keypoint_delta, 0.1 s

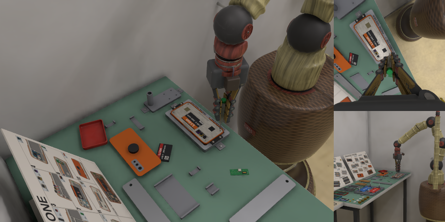R 130 620 579, 1 100 0, 98 -1 19, 10. Base. Camera 1567, -3 72 69, 100 4 0

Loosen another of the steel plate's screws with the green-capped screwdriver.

R499501500512499514491499490 B500500500
